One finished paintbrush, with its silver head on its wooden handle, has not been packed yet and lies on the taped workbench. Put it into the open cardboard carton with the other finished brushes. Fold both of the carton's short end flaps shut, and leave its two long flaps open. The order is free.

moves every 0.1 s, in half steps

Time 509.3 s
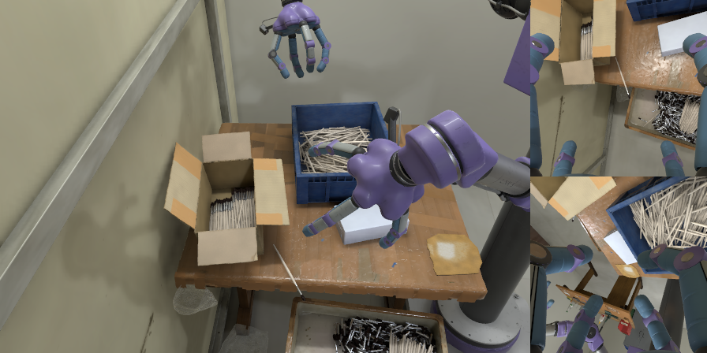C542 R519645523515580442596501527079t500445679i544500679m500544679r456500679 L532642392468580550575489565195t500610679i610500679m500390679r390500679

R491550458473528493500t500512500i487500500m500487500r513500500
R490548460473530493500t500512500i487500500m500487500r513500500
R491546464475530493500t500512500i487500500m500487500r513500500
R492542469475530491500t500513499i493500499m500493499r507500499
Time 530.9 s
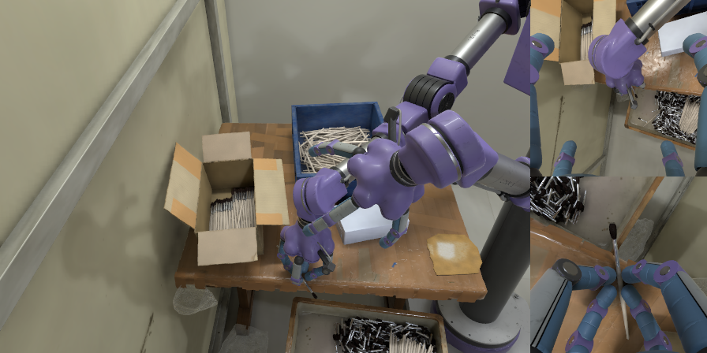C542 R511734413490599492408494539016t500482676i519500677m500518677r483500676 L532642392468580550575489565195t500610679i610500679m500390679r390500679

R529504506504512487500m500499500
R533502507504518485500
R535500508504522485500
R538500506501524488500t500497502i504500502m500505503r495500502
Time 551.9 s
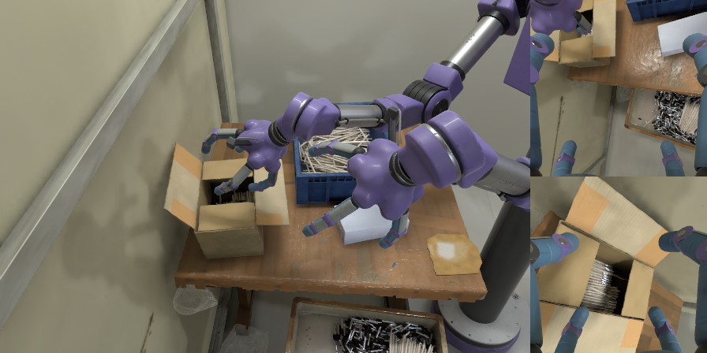C542 R469669451432570523527494596135t500423679i578500679m500578679r423500678 L532642392468580551575489565195t500610679i610500679m500390679r390500679

R546448523
R527468514
R513486506
hold
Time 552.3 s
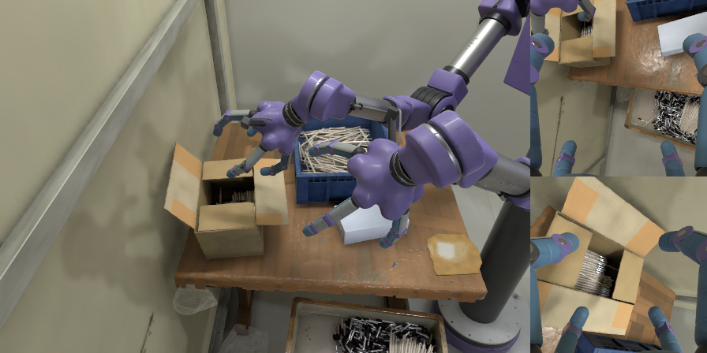C542 R476661454433570524528494596135t500423679i578500679m500578679r423500678 L532642392468580550575489565195t500610679i610500679m500390679r390500679

hold
hold
hold
hold
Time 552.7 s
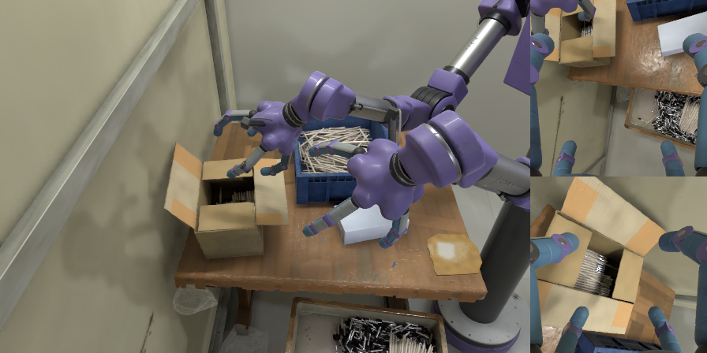C542 R476661454433570524528494596135t500423679i578500679m500578679r423500678 L532642392468580550575489565195t500610679i610500679m500390679r390500679

hold
hold
hold
hold
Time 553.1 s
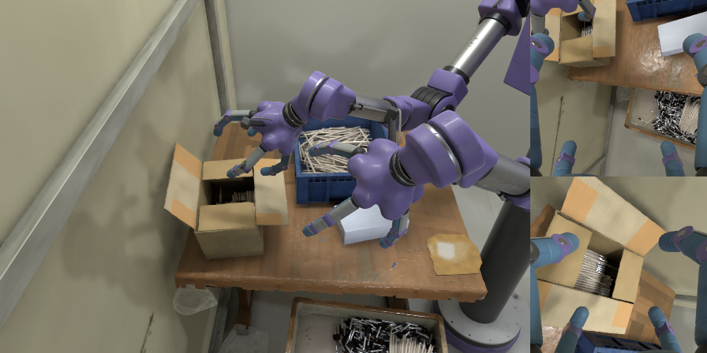C542 R476661454433570524528494596135t500423679i578500679m500578679r423500678 L532642392468580550575489565195t500610679i610500679m500390679r390500679

done
